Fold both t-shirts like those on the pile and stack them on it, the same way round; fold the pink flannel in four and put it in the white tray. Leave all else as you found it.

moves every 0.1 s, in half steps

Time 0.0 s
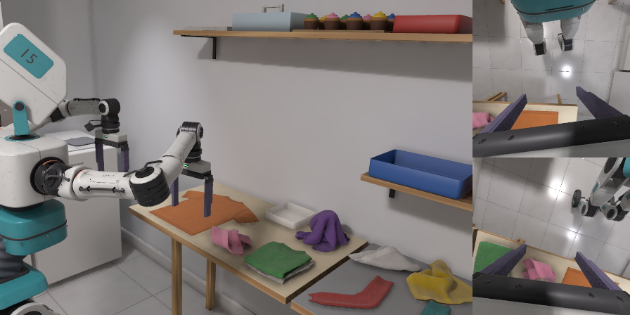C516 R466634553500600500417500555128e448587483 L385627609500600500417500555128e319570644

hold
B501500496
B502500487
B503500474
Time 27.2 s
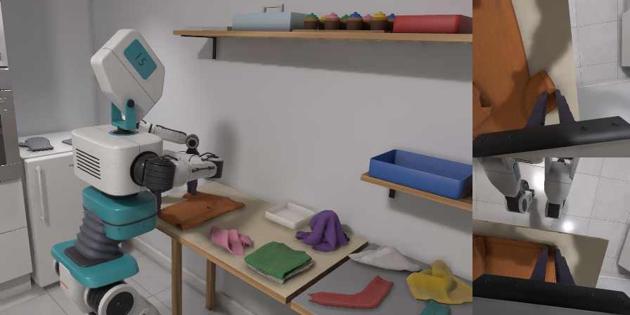C516 R418681648501600500428500570017e480613606 L451681708499600500428499570023e379596698

R506506494 L506506494
R506506494499500501497 L504506493500500500490
R507506496 L504506493500500500491
R507506496500500500497 L504506496499500501493
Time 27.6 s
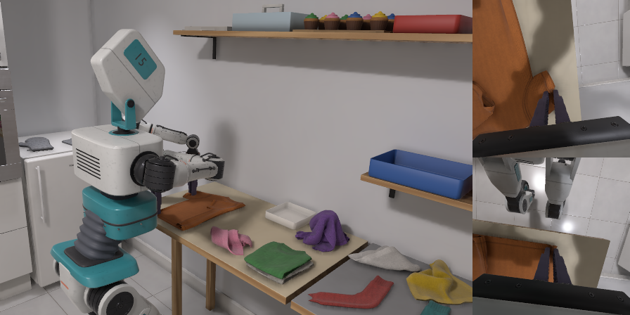C516 R419681648500600500428500570010e481613606 L452681707500600500428500570013e379596698

R506506494 L506506494
R506506494
L501506496
hold
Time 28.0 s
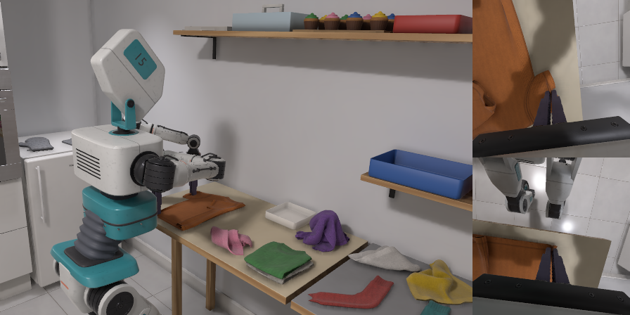C516 R419681647500600501428500570005e482613605 L452681707499600500428499570004e380596698

R504506499499500499496
hold
hold
hold
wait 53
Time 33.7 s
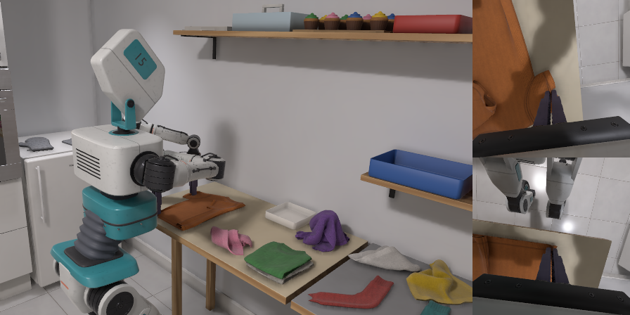C516 R419681647500600500428500570004e482613605 L452681706499600500428500570004e380596698

R506498497504500504500 L506484494500500500500
R506490494510500510500 L510464490503500500500
R507484493510502513500 L514452486504502501500e511470494
R506480494510502513500 L516454482506502503500e517470492
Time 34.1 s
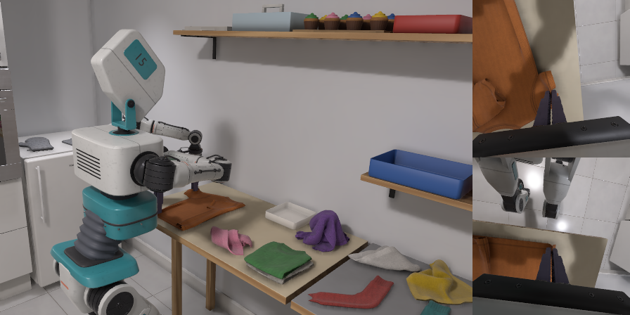C516 R420679646493600507429491570004e487614602 L455673704499600502429497570004e381592697

R506482494511500511500 L519460482506500503500e518474490
R507486493511500511500 L520466480504500501500
R507490493511500511500 L521472479504500501500
R507492493511500511500 L523480478504500501500
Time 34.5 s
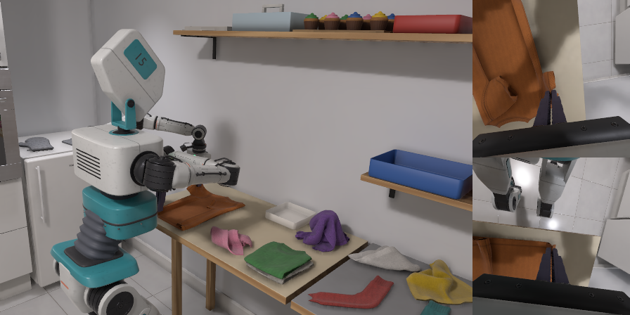C516 R422676644485598515430478568004e495615595 L459666699498600506429494570004e386588695

R509492492513500513500 L526486475506500503500
R510494490515500516500 L531490469508500503500
R511496489515500516500 L539492465510500502500
R513496487515500516500 L540494461510500502500
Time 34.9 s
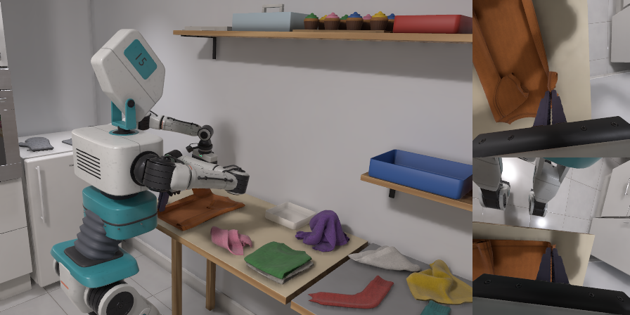C516 R424674642474593526434463565004e503618585 L467664692496599513429488569004e394586691

R513496487514500517500 L541494459508500503500e551490467
R513498487515500519500 L543496458508500503500e554488461
R513498487517500517500 L540498461510500502500e548496464
R513500487515500516500 L537498464508500500500e543502466
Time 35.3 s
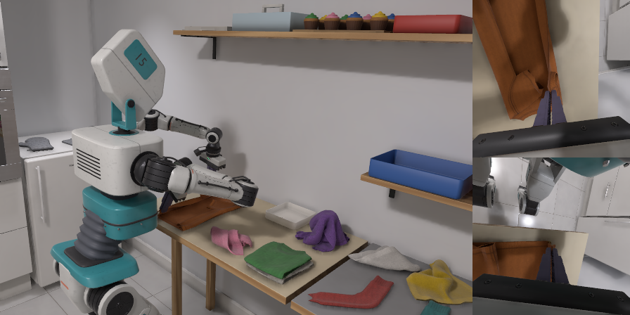C516 R427674639463586536439449560004e511623570 L475663684494598519429482568004e405584683

R510502490514500514500 L531502469507500501500e544504465
R509504492513500513500 L529508472508500503500
R509504492513500513500 L527518473508500503500
R509506492513500513500 L524524476508500503500
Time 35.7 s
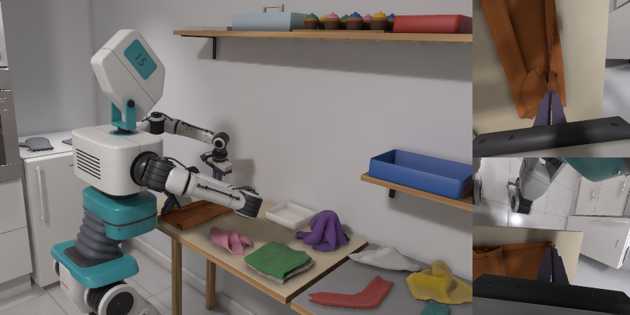C516 R429674637454576545446436554004e514627556 L482666677491596525430476567004e414586675

R509510492514498514500 L523530478508500503500
R507512493514500514500 L521534479507500501500
R507512493513500513500 L520540480507500501500
R506512494511500511500 L519538485508500503500
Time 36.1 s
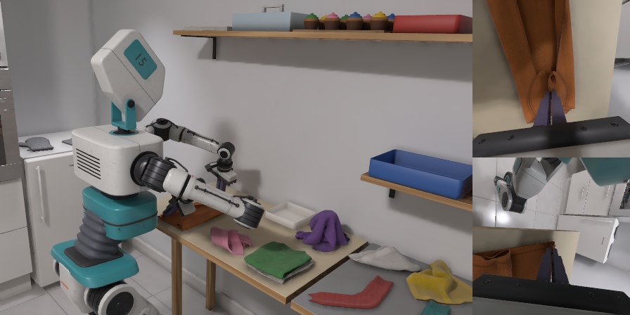C516 R431677636447567552452425546004e514630543 L486674673489594531430471565004e421592668

R504508496507500507500 L511524489
hold
hold
hold
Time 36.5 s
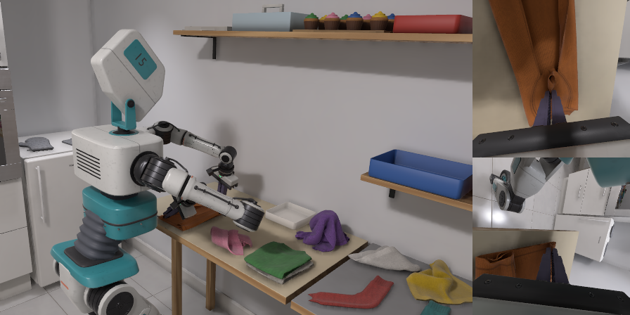C516 R431677635445564554454424545004e514631540 L487676672489594532430469565004e423594665

hold
R500496500499500499510 L500498500497500500506
R501494499496500496515 L500498500496500499517
R503494500496500496500 L503498500494500497500
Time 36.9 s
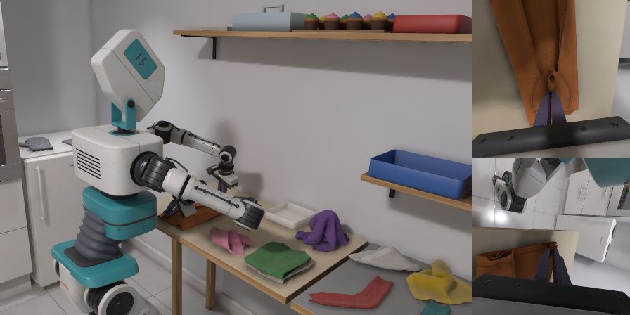C516 R431676635447566552452425546019e514630541 L487675672490595530430471565004e423594665

R501494499496500496519 L503498497493500496528
R504496496496500496500 L503500497494500497500
R504498496494500494500 L503500497496500496500
R504500496487500487497 L504502496490500493500
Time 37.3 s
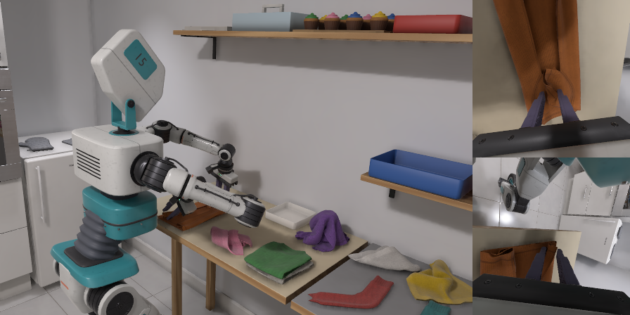C516 R432676634449570550450428549028e515629543 L488675671492596527429476567032e422594668

R504502496479500479500 L503502497485502487500
R506502494475500474500 L504504496482502487500e474496534
R509504492473500473500 L506504494482500487500
R510504490473500473500 L507502493483500489500
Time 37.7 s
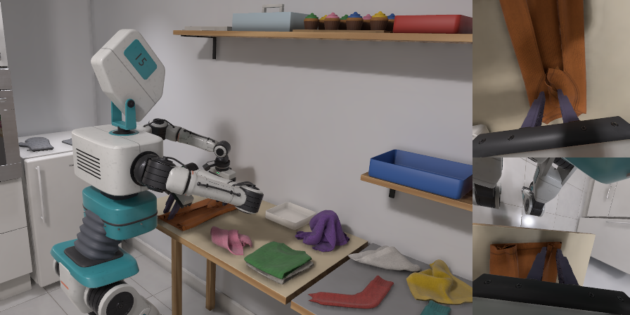C516 R434676633465587534438451561025e514624558 L489676670502599513428493569032e416593675

R510504490475500474500 L507502493485502487500
R510502490478500477500 L511502489487502487500
R510502490480500480500 L514502486489500489500
R511502489483500483500 L519500482489500491500
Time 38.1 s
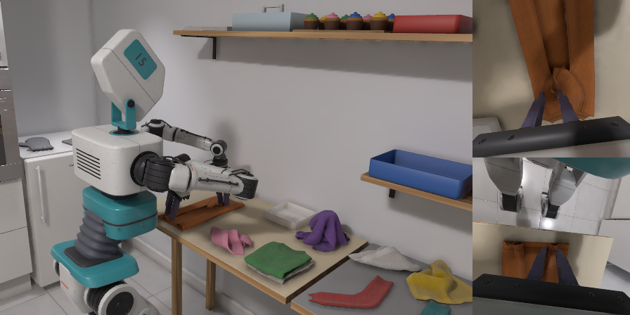C516 R436677631479596521432471567025e511618573 L492676668511599504429504570032e412595679

R511502489483500483500 L521500479490502490500
R513500487482500481500 L524498476490502490500
R513500487482500481500 L521498479490500490500
R514502486483500483500 L514500483490500490500
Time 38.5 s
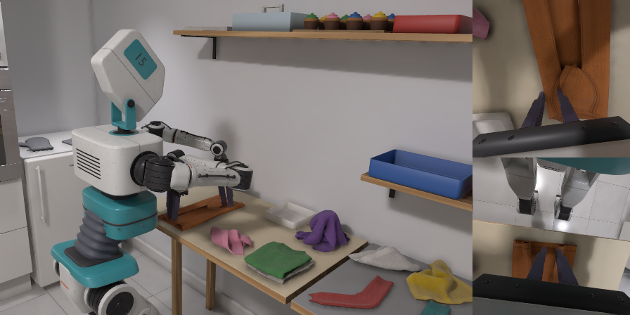C516 R439677628494600506429492570025e507613582 L497676663519598496430516570032e412597680

R516500485485502484504 L509498489492502491503
R517496483492510491500 L499492496496508496500
R517492480501518501508 L486484500501514499505e484486513
R521484476507522504500 L469472500504516501500e474472520
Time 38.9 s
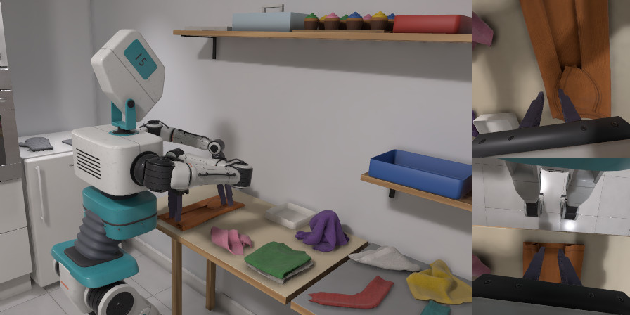C516 R443676623498600502436497576033e507611583 L495673662521597493436519574037e409597682

R521478473507522504503 L455460502504516501500
R521472473504522504500 L441452505504516501500
R523468472504522504503 L429444508504516501500
R526462469504522504500 L421438511503518503500
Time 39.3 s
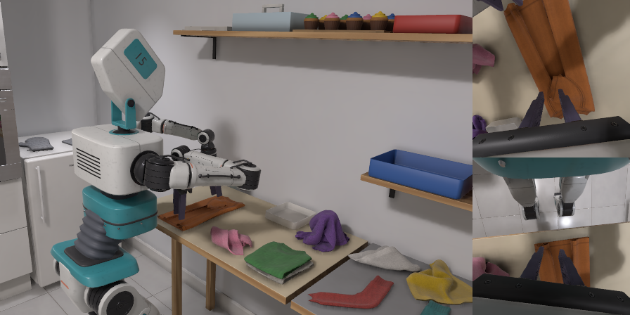C516 R448669617496600508450491586040e513609573 L481662663520598494445516582037e398590689

R524464468504522504500 L418440511503516503503e433460529
R514478480 L448462507503510503500
R504494493500504500500 L483486503
L499500501
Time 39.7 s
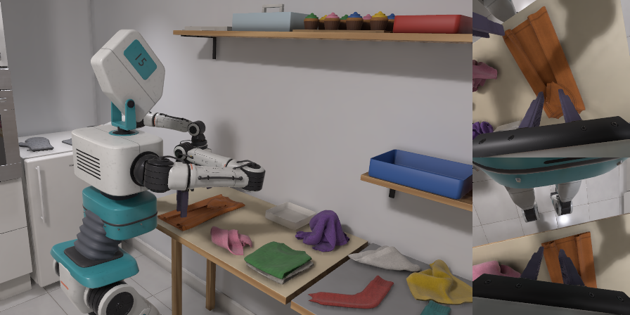C516 R450665614495599510457489590040e516607566 L472655664519598494451515586038e389584693

hold
hold
hold
hold
R503500500501514501500 L472502503503514500500
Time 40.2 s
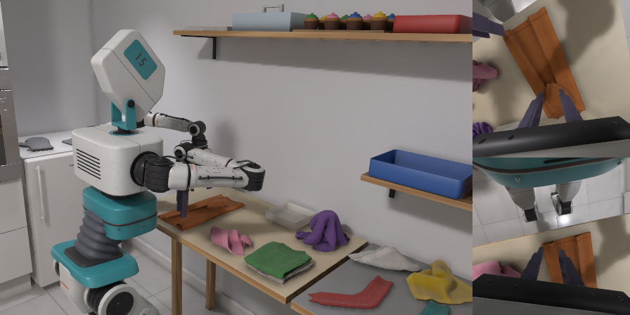C516 R451665614495599510458489590040e516607566 L472655664518598494452514586040e389584693

R506500497501526504500 L442504507506528500500
R506500497503530506500 L432504508507534499500
R506502497503532506503 L436506504506534500500
R506504497501532504500 L441508499506532500500
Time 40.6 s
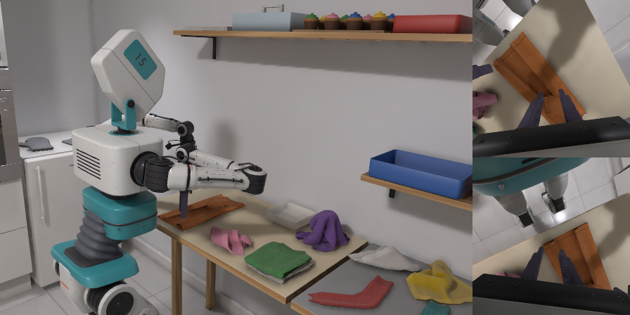C516 R452666613494599513481486597040e517609562 L457656666517598494475510596040e378585698

R506504497501532504500 L443510497507532501503
R506504497501532504500 L446510494507534501500
R506504497503530506504 L449510491506534500500
R504504499503530506500 L455512488506534500500e467498504
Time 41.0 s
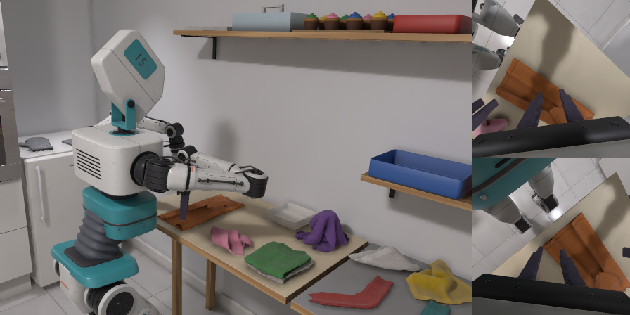C516 R453666613493599516506485599044e518610559 L446659664517598495501505600043e368587700

R501506499501532504500 L459512484507532501500
R503506500501532504500 L463512480508532500500
R503506500500530506500 L465512476506532500500
R501506501500528506500 L468514470506530500500
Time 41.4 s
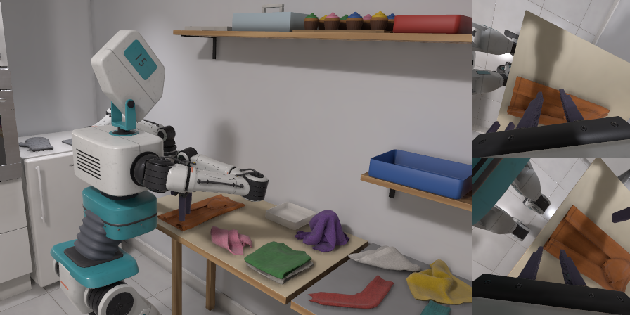C516 R453668613493598518527485595044e518612557 L438661660516599496522500597043e363587700

R500506503500526503500 L472516466507528501500
R501506501500524503500 L475518457507528501500
R503508503499524504500 L476520453506526500500
R501508504500524506500 L478522452504526501500
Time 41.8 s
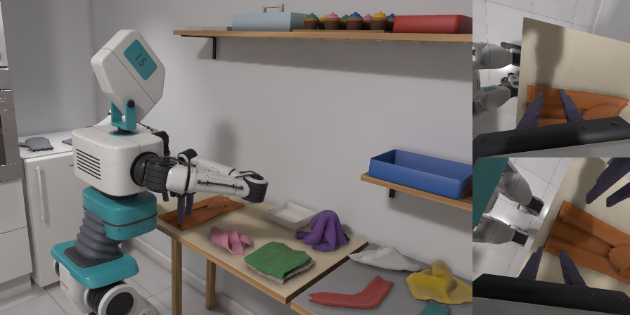C516 R454669613494598519548486587044e518614557 L432666650515599498545494589043e365588700

R499510504500524506500 L481524452504526501500
R500510503499526504500e499502501 L485522453506526500500e537500495
R500510503500526503500 L489522457506526500500
R500510503500524503500 L493520467506528500500
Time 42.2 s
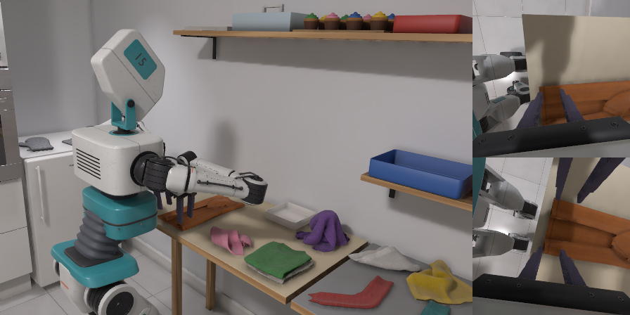C516 R454671614495598519562488577044e517615557 L429670641515599500560491580043e374588699

R500512503499522504500 L497520477504526501500
R500512503500514503500 L500518486503514500500
R499512501 L503518489
R499512501500500500500 L503516492500500500500
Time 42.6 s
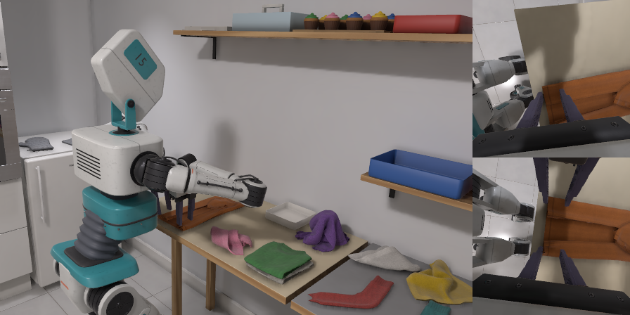C516 R454674614495598520570490570044e517618556 L429675637515599501569489571043e379591698

R499512501 L504514496
R499508501 L501508499
hold
L500500500
hold
R500502500
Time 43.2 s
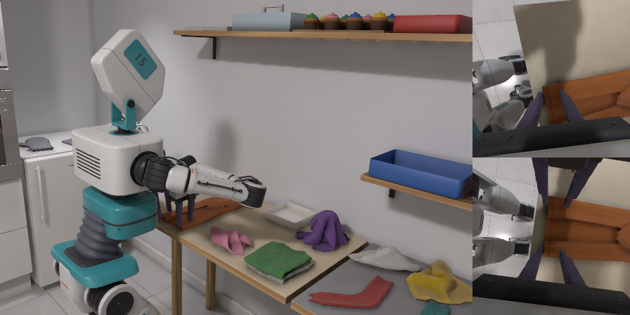C516 R453676615495598520570490570044e517618557 L429676636514599501569489572043e380592698

R499508499 L500506500
R499514499 L499514499
R497516500 L499518499
R499518501 L500516500
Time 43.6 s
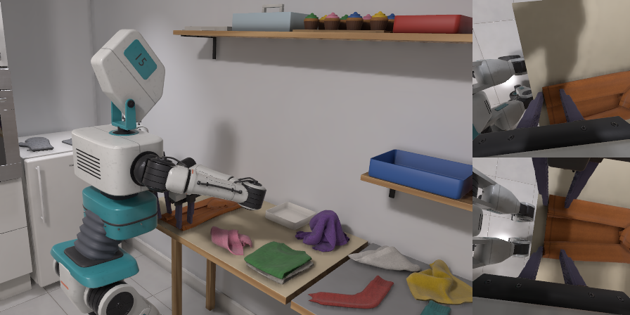C516 R453678615495598520570490570044e516620556 L429679636514599501569489572043e381594698

R499518501 L499516499
R499516499 L499516499
R499510499
R500508500500500500496 L500508500500500500496
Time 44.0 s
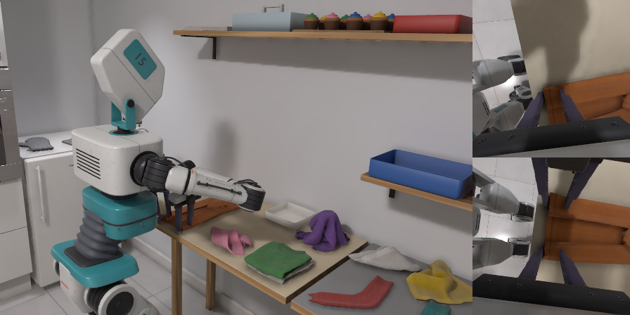C516 R453680615495598520570490570043e516621556 L429681636514599501569489572043e381595698

R501508501 L501508501
R503508503500500500490 L504508504500500500491
R504508504 L507506507
R506508506501500499490 L511506511500500497493
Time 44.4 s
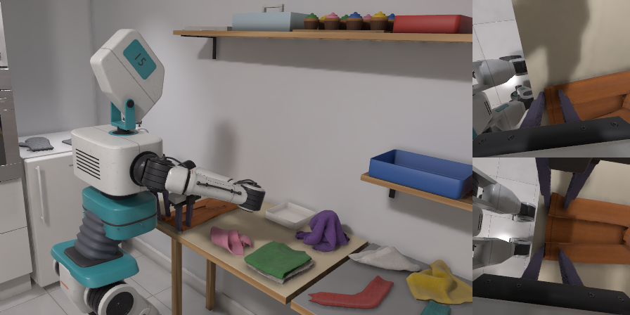C516 R452681614494598519570491571035e516621556 L429681636513599500569491571035e381595698

R513506513503502497494 L511506511
R514506514503502497490 L507506510501500499495
R513506513 L507506510
R513506513503500497490 L507506507501500499494
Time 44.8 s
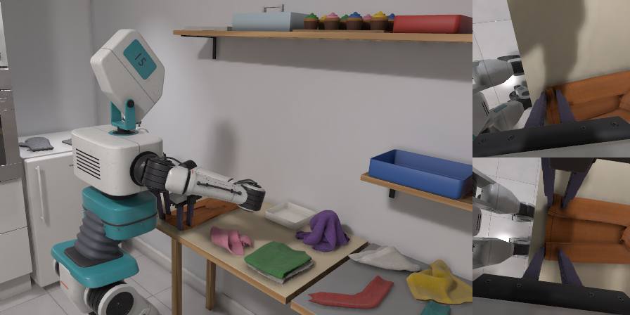C516 R453681615494598518570491571035e516621556 L430681637514599500569490571025e381595698

R513506513 L508506509
R506506506500500500490 L504506507500500500496
R507506507 L504506507
R504506504500500500494 L506506506499500501495
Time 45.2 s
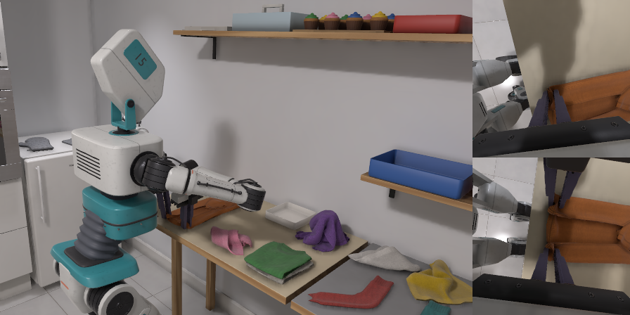C516 R455681617494598519570490571015e516621556 L431681638515599501569489571015e380595698

R506506506 L506506506
R506508503 L503506506500500500497
R506508503500500500495 L503506506500500500494
R504508501500502500495 L501506504500500500495
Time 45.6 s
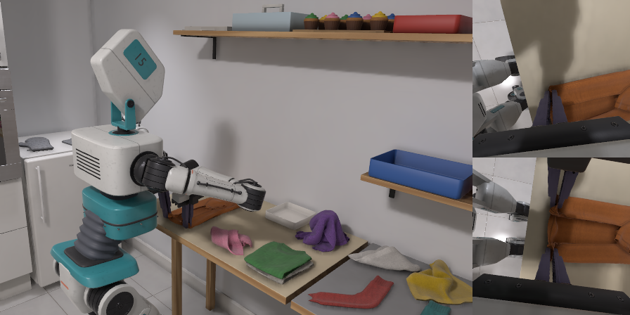C516 R456680618495598520570489571007e516621556 L432681639515599500570489571006e380595698

hold
hold
hold
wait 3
R506488503 L504488504
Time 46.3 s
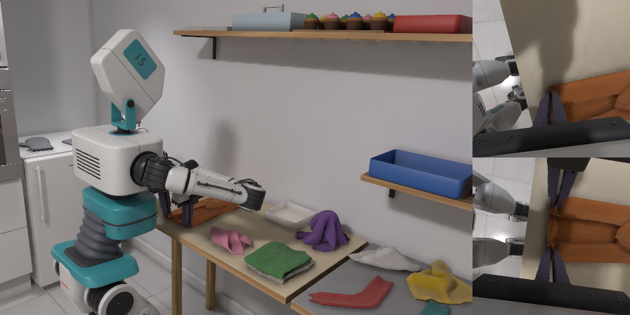C516 R456680618495598520570489570006e516621556 L432680639515599500570489571006e380595698

R507470507497500500500 L508468509499498501500
R510458513 L511458511e493466499
R513456513499498501500 L513456513499500501500
R515460516 L515458516
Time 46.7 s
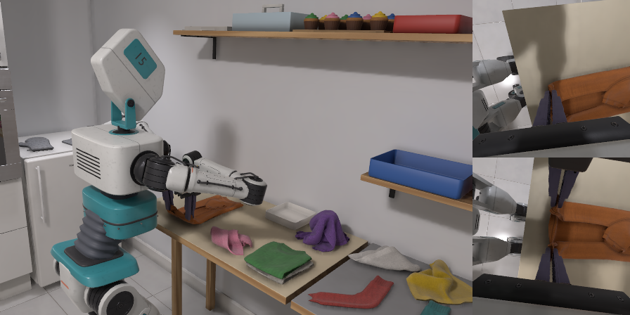C516 R458671620494598519570491571006e517616557 L435671642514599500569491572005e378589698

R518464519 L518462519
R518464521 L518464521
R521466521499500501500 L522466523499500501500
R524466524 L524468524
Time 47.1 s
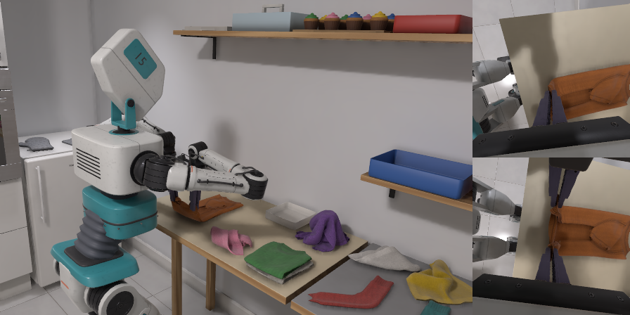C516 R462664624493598518570491571006e518611559 L439664646513599499569491572005e376585698

R525466529499500501500 L528466529499500501500
R529466533 L531466534
R535468536499500501500 L535468538499500501500
R539470540 L539470543
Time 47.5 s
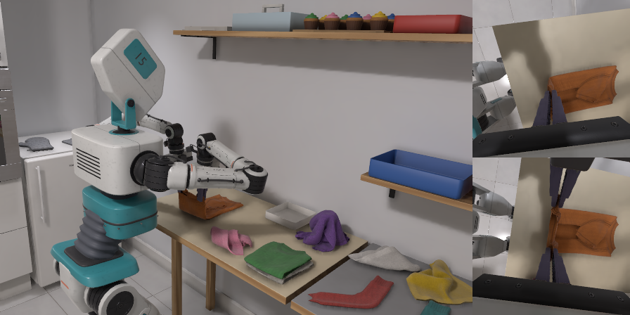C516 R469657631492598517570493571006e518607561 L445657653512599498569493572005e376583698

R541474544499500501500 L542474543499500501500
R539482543 L541482544
R539488543500500500490 L541488544e516494493
R541496544499500501500 L541496544500500503500
